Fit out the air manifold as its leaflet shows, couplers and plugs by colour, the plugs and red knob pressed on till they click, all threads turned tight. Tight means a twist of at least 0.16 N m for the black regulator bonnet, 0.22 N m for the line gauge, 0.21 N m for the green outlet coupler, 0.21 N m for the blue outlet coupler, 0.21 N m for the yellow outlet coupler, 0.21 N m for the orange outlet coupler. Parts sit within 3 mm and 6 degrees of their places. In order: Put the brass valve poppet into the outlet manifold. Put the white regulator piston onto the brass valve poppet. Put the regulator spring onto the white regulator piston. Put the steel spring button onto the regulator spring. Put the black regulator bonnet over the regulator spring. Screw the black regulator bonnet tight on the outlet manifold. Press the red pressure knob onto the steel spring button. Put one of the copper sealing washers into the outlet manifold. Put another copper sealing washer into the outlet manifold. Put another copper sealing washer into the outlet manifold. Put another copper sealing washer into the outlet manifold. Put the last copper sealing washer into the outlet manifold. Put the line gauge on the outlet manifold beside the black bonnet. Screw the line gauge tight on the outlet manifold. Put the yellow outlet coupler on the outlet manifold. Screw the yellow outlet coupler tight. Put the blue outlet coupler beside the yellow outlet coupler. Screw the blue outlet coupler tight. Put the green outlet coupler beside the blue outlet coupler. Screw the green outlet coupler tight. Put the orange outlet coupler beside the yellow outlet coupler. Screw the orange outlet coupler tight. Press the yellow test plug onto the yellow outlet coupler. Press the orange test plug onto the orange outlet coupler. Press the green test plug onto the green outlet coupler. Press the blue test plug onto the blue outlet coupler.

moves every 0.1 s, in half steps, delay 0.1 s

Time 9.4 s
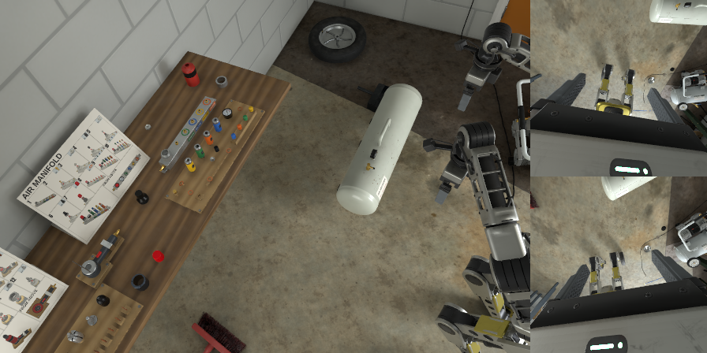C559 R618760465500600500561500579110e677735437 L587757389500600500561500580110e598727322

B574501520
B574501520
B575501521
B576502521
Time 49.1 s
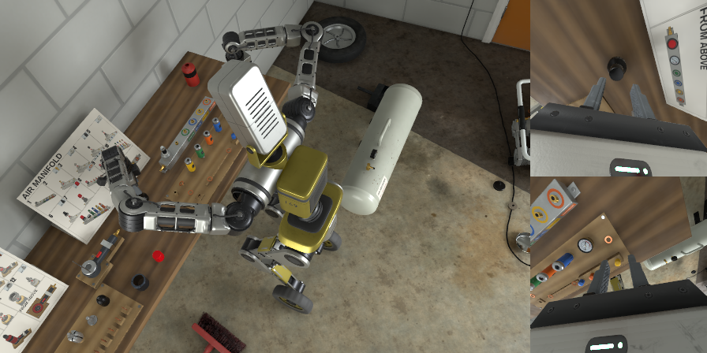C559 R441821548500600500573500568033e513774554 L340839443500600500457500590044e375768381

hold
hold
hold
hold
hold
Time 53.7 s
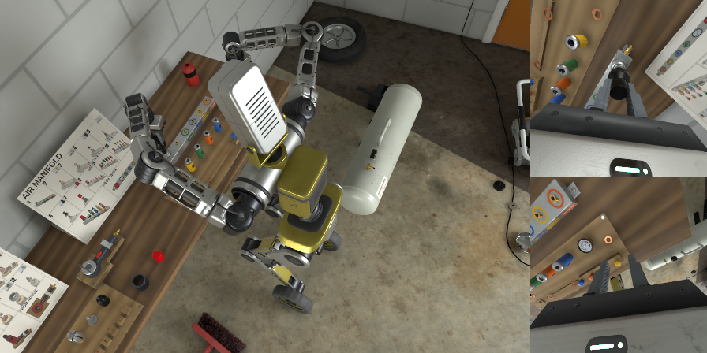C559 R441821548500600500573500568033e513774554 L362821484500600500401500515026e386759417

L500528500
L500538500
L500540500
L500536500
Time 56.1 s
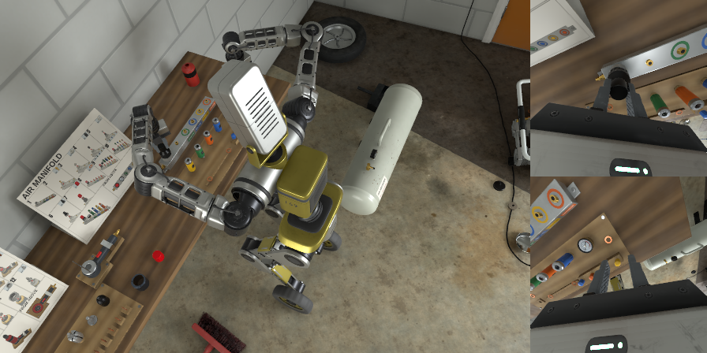C559 R441821548500600500573500568033e513774554 L362834484500600500596500526026e380773414

L500502500500614500500e496510498
L500502500500614500500
L500502500500616500500e498506499
L500502500500616500500
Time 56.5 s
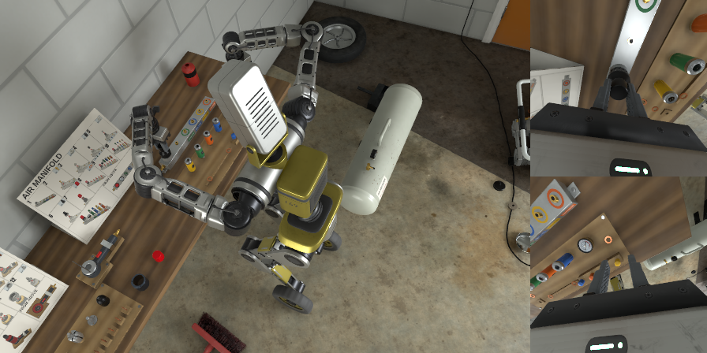C559 R441821548500600500573500568033e513774554 L362834484500600500583500444026e379776414

L500502500500614500500
L500502500500614500500e498508499
L500502500500614500500
L500502500499616502500
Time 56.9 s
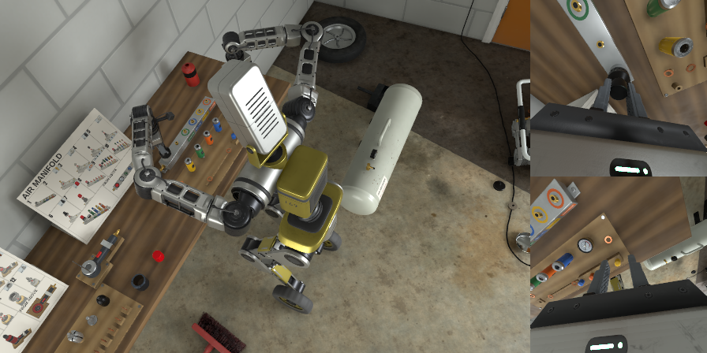C559 R441821548500600500573500568033e513774554 L362834484500600500511500401026e378778414

L500502500500616500500e499506502
L500502500500614500500
L500502500500614500500
L500502500500608500500e500502500
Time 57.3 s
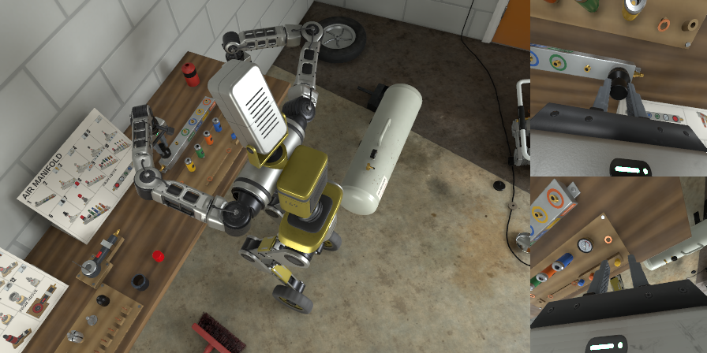C559 R441822548500600500573500568033e513774554 L362834484501600500432500427026e378780414

L500502500502568501500
L500502500500524500500
hold
hold
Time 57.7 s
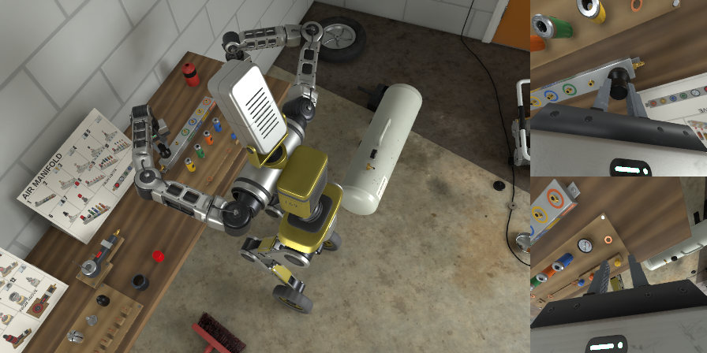C559 R441821548500600500573500568033e513774554 L362834484501600500413500451026e378779414

L500502500500450500511
L500502500500402500500
L500502500500384500500e501494498
L500500500500382500500
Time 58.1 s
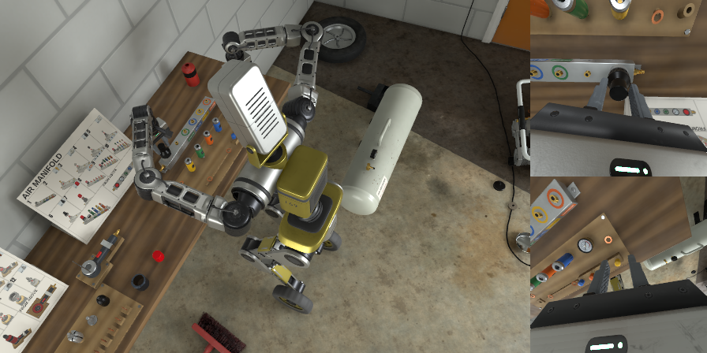C559 R441822548500600500573500568033e513774554 L363835484501600500454500411037e378779414

L500498500499382502500
L499498502500384500500e504486502
L499498502500384500500
L500500500500382500500
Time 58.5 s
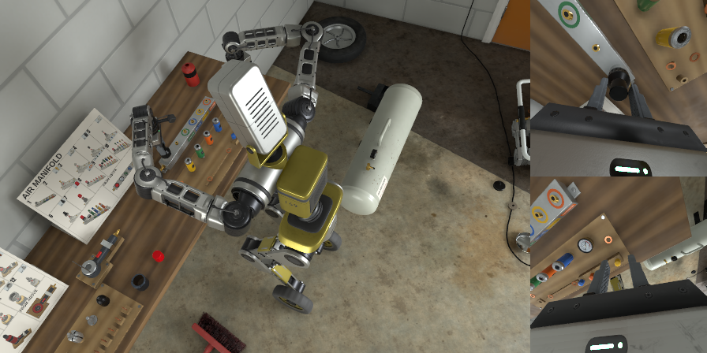C559 R441821548500600500573500568033e513774554 L362834484500600500539500408037e379777414

L500500500500382500500
L498500499500384500500e503488499
L500500500500384500500
L502500501500382500500
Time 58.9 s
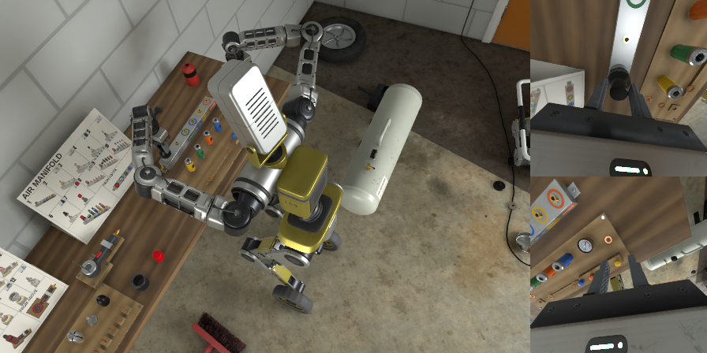C559 R441821548500600500573500568033e513774554 L362834484500600500596500472037e379775414

L500500500500382500500e504490502
L500500500500384500500
L500500500500384500500e505486503
L500500500500384500500
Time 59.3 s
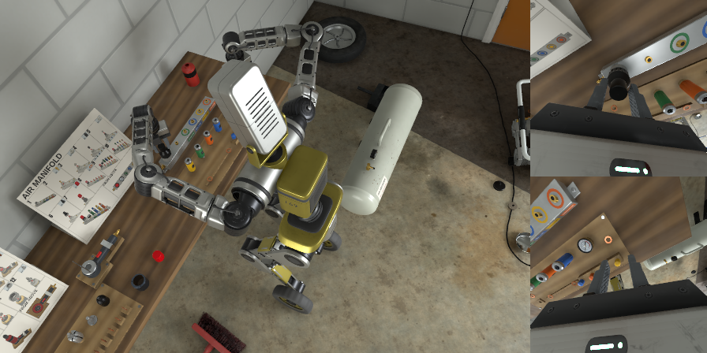C559 R441822548500600500573500568033e513774554 L362834484500600500583500556037e380773414

L500500500500382500500
L500500500500382500500e506486501
L500500500500384500500
L500498500500384500500
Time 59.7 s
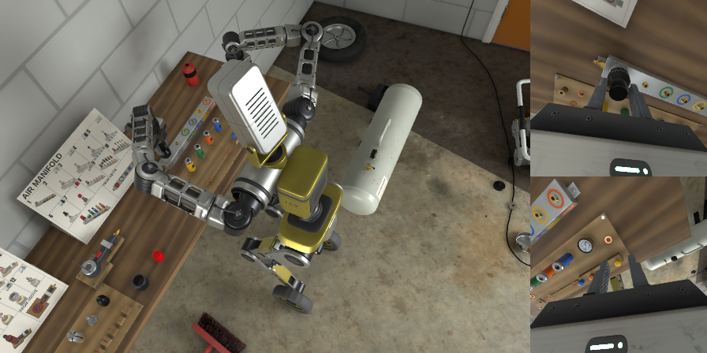C559 R441821548500600500573500568033e513774554 L362834484500600499510501600037e381770415

L500500500502382501500e506484501
L500500500502382501500
L501500498500384500500e507484504
L500500500501400498462
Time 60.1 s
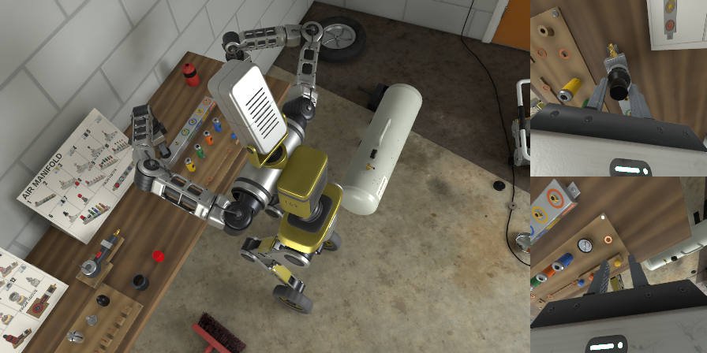C559 R441821548500600500573500568033e513774554 L362834484500600500429500571037e382767416

L500500500500482500500
L500500500500570500500e496508498
L500500500500612500500
L500500500500620500500e495512497
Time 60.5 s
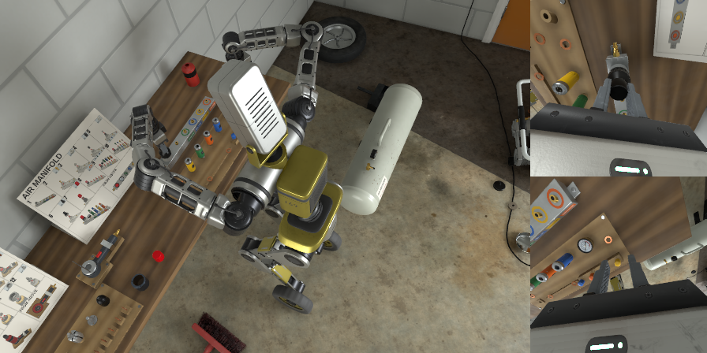C559 R441822548500600500573500568033e513774554 L362834484500600500452500588026e382768415

L500500500500620500500
L500500500500618500500
L500500500500618500500e495512497
L500500500500620500500
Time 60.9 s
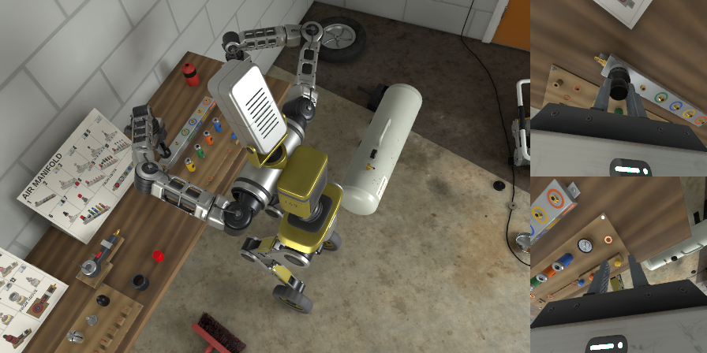C559 R441821548500600500573500568033e513774554 L362834484500600500538500592026e381771415

L500500500500620500500
L500500500500618500500e496508498
L500500500500618500500
L500500500500620500500
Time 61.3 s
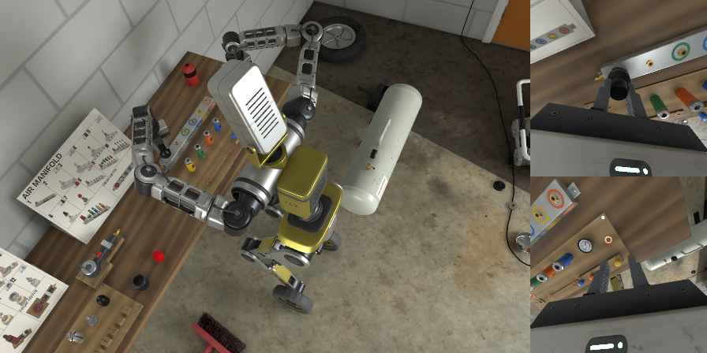C559 R441821548500600500573500568033e513774554 L362834484500600500596500528026e379774414

L500500500500620500500e498508499
L500500500500620500500
L500500500500620500500
L500500500500618500500e497508501
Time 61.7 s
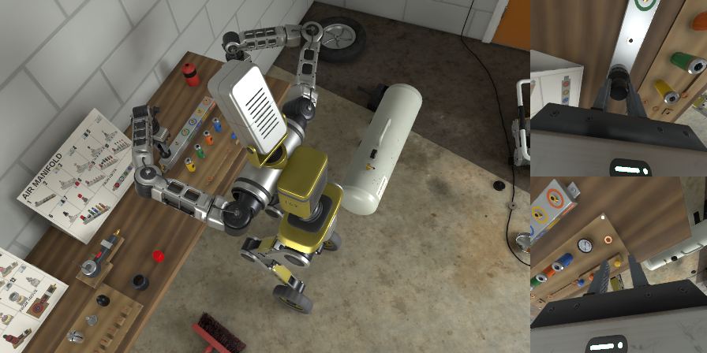C559 R441822548500600500573500568033e513774554 L362834484500600500582500442026e379777414

L500500500500618500500
L500500500500620500500
L500500500500620500500e498508499
L500500500500620500500
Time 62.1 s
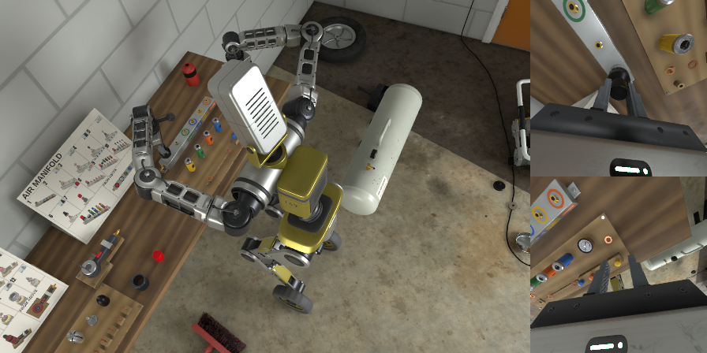C559 R441821548500600500573500568033e513774554 L362835484500600500506500400026e378778414

L500500500500620500500e500502500
L500500500500618500500
L500500500500618500500
L500500500500612500500e499504502
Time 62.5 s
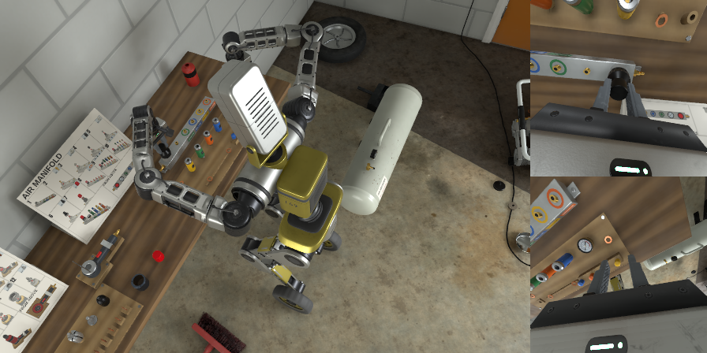C559 R441822548500600500573500568033e513774554 L362835484500600500426500433026e378780414

L500500500500570500500
L500500500500524500500
L500500500500504500500
hold
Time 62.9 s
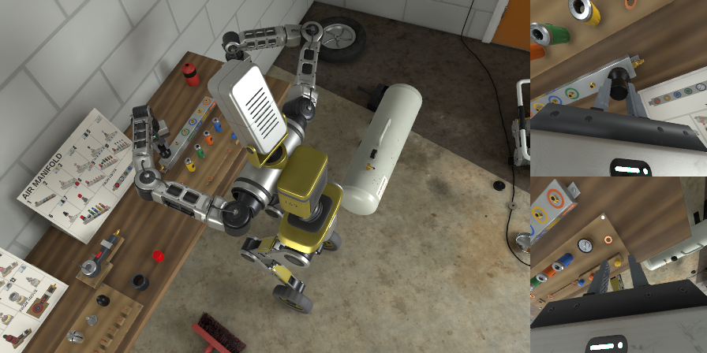C559 R441821548500600500573500568033e513774554 L362835484500600500409500459026e378780414

L500500500500492500512
L500500500500450500500
L500500500500406500500
L500500500500386500500e502490496
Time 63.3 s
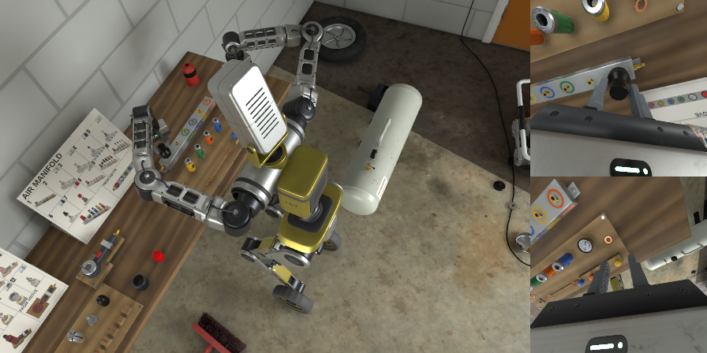C559 R441822548500600500573500568033e513774554 L362835484500600500429500429038e378780414

L500500500500382500500
L500500500500380500500
L500500500500380500500e502492501
L500500500500382500500
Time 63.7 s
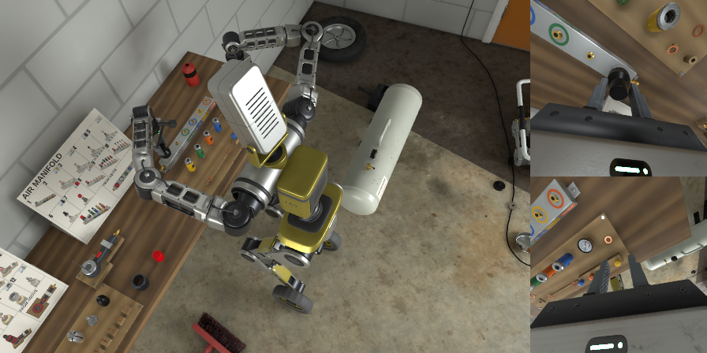C559 R441822548500600500573500568033e513774554 L362835484500600500511500401038e378778414

L502498501500382500500e504488502
L500500500500380500500
L500500500500380500500
L500500500500382500500e504488502
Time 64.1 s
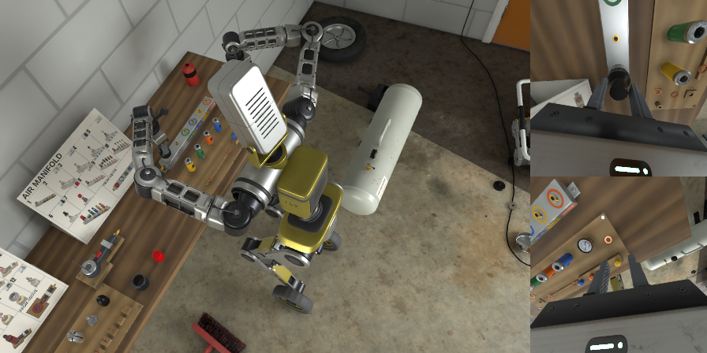C559 R441822548500600500573500568033e513774554 L362835484500600500584500447038e379777414

L500500500500382500500
L500500500500382500500
L500500500500382500500e504488500
L500500500500380500500
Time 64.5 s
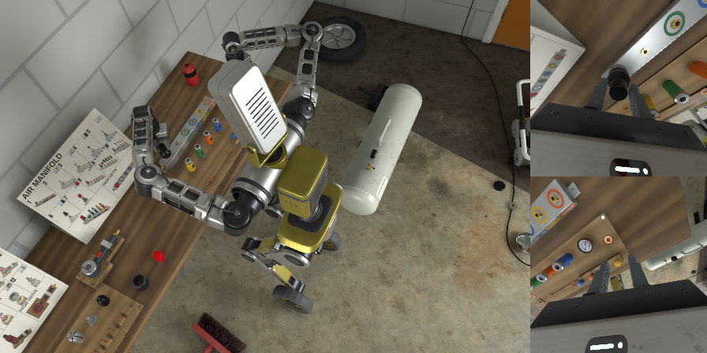C559 R441821548500600500573500568033e513774554 L362835484500600500595500532038e380774414

L502500501500380500500e505488503
L500500500501382498500
L498498499502382501500e504484500
L500500500500380500500
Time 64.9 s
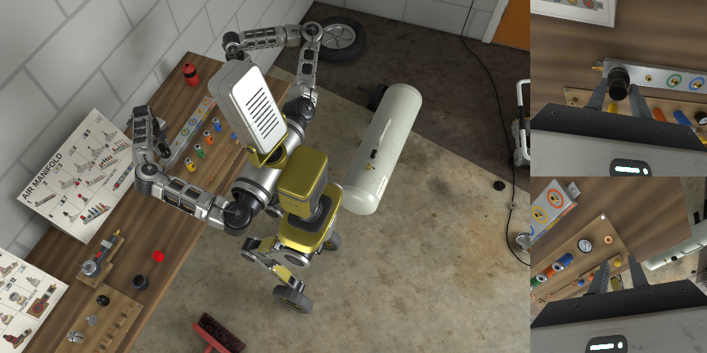C559 R441822548500600500573500568033e513774554 L362835484500600500534500594038e381771415

L503500499500382500500
L500500500500382500500e507484504
L498500499500380500500
L500500500500380500500
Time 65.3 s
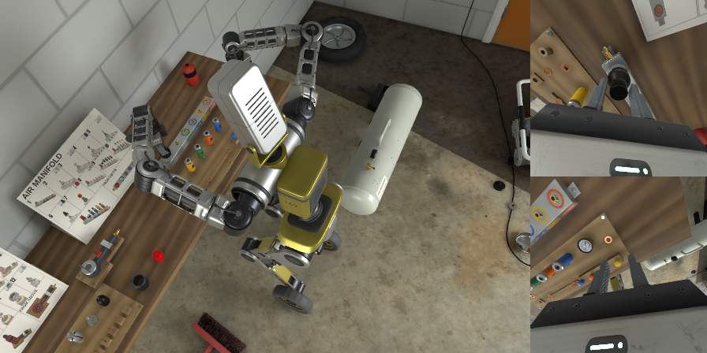C559 R441821548500600500573500568033e513774554 L362835484500600499448500585038e382768416

L500500500500398500462e507486504
L500500500500482500500
L500500500500570500500
L500500500502612501500e492512493
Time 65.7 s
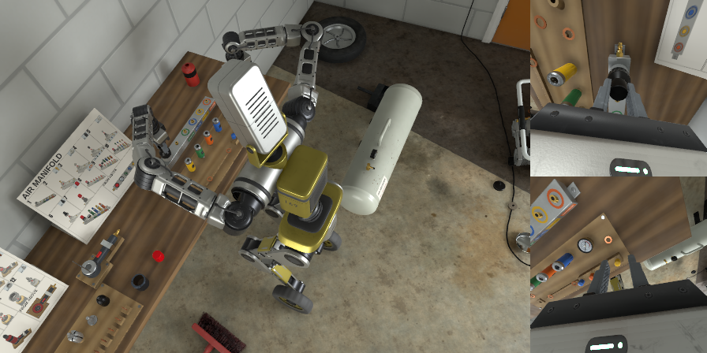C559 R441822548500600500573500568033e513774554 L362835484500600499434501575026e382768416

L500500500502618501500
L500500500500618500500
L500500500500620500500e495512497
L500500500500620500500
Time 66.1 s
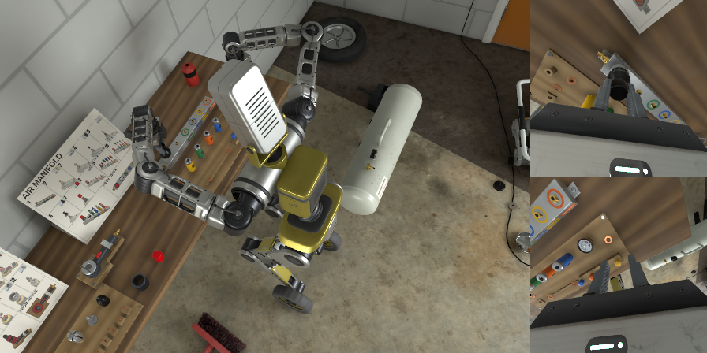C559 R441821548500600500573500568033e513774554 L362835484500600500518500598026e381771415

L500500500500620500500e496510495
L500500500500620500500
L500500500500618500500
L500500500500618500500e496508498
